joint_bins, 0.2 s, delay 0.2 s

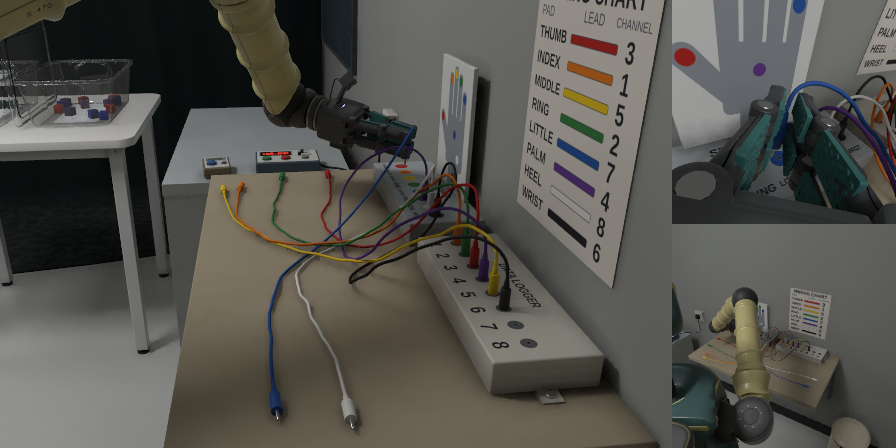R joints 117 -7 30 77 -106 -92 -37, 944 -88 927, 51 -84 -19, -86 -49 -14, 10. Torso joints 525. Base. Camera 242 -920 1219, 52 76 -38, 83 -56 0

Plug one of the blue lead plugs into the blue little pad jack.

124 124 121 129 121 126 125 0 127 128 128 128
